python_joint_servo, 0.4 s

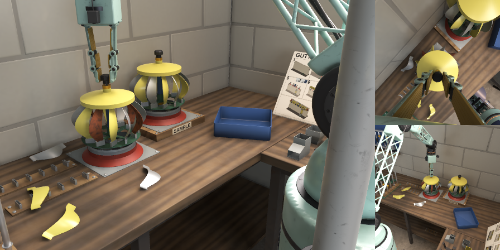R joints 3 37 91 0 52 -129, 856 -40 1071, 0 0 -100, -81 -59 0, 34. Torso joints 149. Base. Camera -147 624 1371, 64 -67 -38, -73 -69 -1
arm.servo_j([0.049, 0.653, 1.587, 0.004, 0.903, -2.253])
arm.gripper.move(0.034)
torso.move(0.149)
base.move(0.000, 0.000, 0.000)

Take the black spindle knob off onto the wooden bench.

arm.servo_j([0.049, 0.653, 1.584, 0.001, 0.909, -2.907])
arm.gripper.move(0.023)
